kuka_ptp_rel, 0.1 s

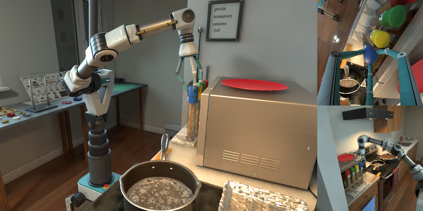R joints 131 19 -110 48 -66 97 -153, 702 -118 1197, 19 -1 -98, 98 -2 19, 38, tips 0 -25 198, 22 14 199, -23 13 199. Torso joints 277. Base. Camera 949 -994 1384, -41 86 -29, 90 44 2

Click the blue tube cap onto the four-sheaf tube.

PTP_REL {A1 -0.08, A2 0.06, A3 -0.01, A4 0.03, A5 -0.05, A6 -0.09, A7 -0.04}
GRIP(23.3)
